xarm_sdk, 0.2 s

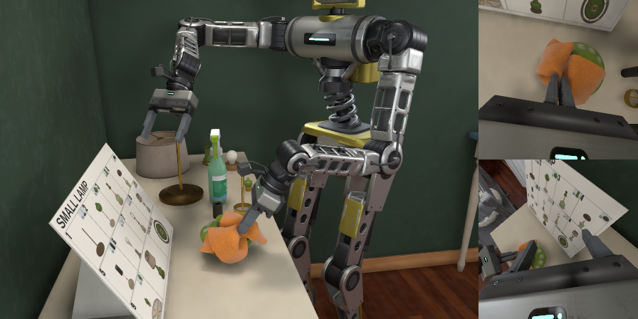R 590 -74 287, 60 33 -73, 48 -88 0, 88. L 504 136 90, 42 -33 -84, -62 -79 0, 5. Base. Camera 1020 807 570, -57 -75 -34, -79 61 -2
right.set_servo_cartesian([590.5, -74.1, 287.2, -179.9, -42.9, 28.8])
right.set_gripper_position(683)
left.set_servo_cartesian([503.5, 136.0, 90.0, -179.9, -32.7, -38.2])
left.set_gripper_position(36)
base.move(0.0, 0.0, 0.0)

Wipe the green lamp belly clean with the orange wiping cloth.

right.set_servo_cartesian([590.6, -74.1, 287.1, -180.0, -42.9, 28.9])
left.set_servo_cartesian([482.3, 130.9, 85.7, -179.9, -33.6, -40.3])
left.set_gripper_position(0)
base.move(-0.1, 0.0, 0.0)
